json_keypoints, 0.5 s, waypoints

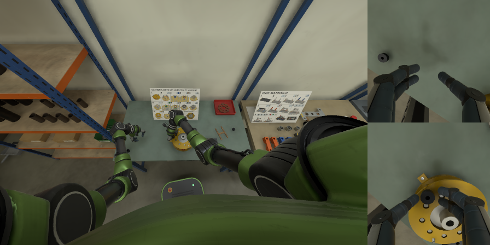R 505 -1 911, 2 0 -100, 75 -66 2, 35, tips 0 -27 145, 12 25 146, -12 25 147. L 542 264 919, 0 0 -100, 45 -89 0, 35, tips 0 26 145, 12 -25 147, -12 -26 147. Base. Head -11 60. Camera 100 -11 1827, 49 -9 -87, -19 -98 0
{"right": {"points": [502.3, -0.5, 1031.0, 484.2, 17.5, 910.6, 525.2, -18.7, 911.5], "thumb": [0.0, -26.7, 145.2], "index": [11.5, 25.4, 146.4], "middle": [-11.5, 25.0, 146.8]}, "left": {"points": [541.9, 264.2, 1038.8, 554.2, 239.7, 918.9, 529.4, 288.3, 918.8], "thumb": [0.0, 26.4, 145.4], "index": [11.5, -25.0, 146.8], "middle": [-11.5, -25.8, 146.9]}, "base": [0.0, 0.0, 0.000], "head": [-0.186, 1.050]}

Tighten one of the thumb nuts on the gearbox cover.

{"right": {"points": [502.7, 1.1, 1031.8, 481.2, -15.5, 911.7, 524.9, 17.9, 911.9], "thumb": [0.0, -26.6, 145.2], "index": [11.5, 25.5, 146.4], "middle": [-11.5, 24.9, 146.9]}, "left": {"points": [541.7, 264.5, 1039.0, 553.9, 240.1, 919.0, 529.3, 288.3, 918.9], "thumb": [0.0, 26.7, 145.5], "index": [11.5, -24.9, 146.9], "middle": [-11.5, -25.7, 147.0]}, "base": [-0.2, 0.1, 0.000]}
